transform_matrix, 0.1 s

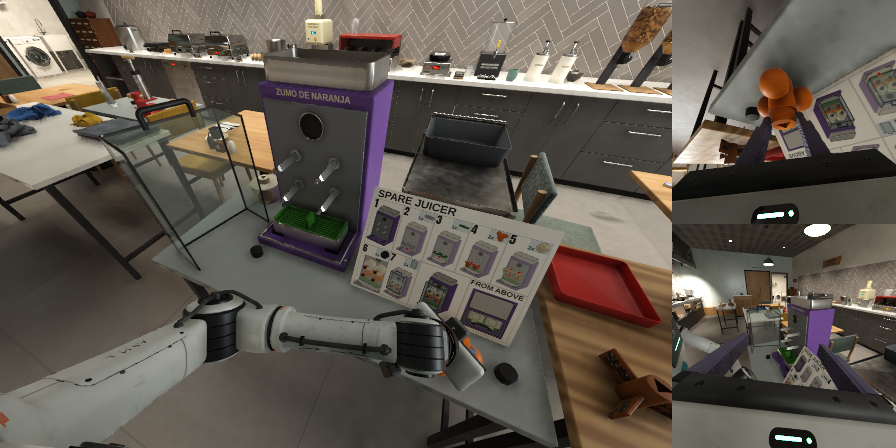R 334 -290 503, 58 81 -11, 79 -59 -15, 128. L 390 -214 93, 39 -54 -75, 80 60 -1, 47. Base. Head 9 43. Camera 152 13 612, 73 12 -68, 16 -99 0
right matrix: 0.184 0.795 0.579 0.334 0.000 -0.589 0.808 -0.290 0.983 -0.148 -0.108 0.503; gripper: 0.128
left matrix: -0.451 0.800 0.394 0.390 0.595 0.599 -0.536 -0.214 -0.665 -0.007 -0.746 0.093; gripper: 0.047
base: 0.000 0.000 0.000
head: 0.161 0.742

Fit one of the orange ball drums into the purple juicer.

left matrix: -0.451 0.800 0.395 0.390 0.594 0.600 -0.536 -0.214 -0.666 -0.007 -0.746 0.107; gripper: 0.034
